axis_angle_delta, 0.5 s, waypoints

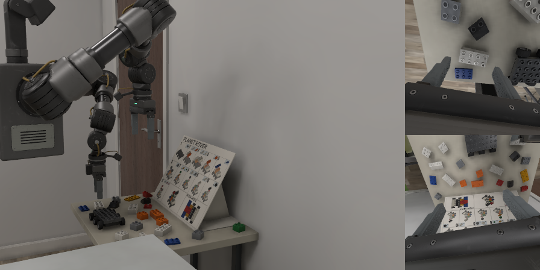R 430 -101 326, 0 0 -100, 0 100 0, 110. L 348 121 67, 0 0 -100, -25 -97 0, 80. Base. Camera -253 -1456 571, 56 81 -16, 82 -57 1

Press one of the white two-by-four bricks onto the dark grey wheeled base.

right position: 0.0 0.0 0.0
left position: 0.0 -0.2 -5.1; rotation: 0.02 -0.03 1.00 0.5
base: 0.0 0.0 0.0
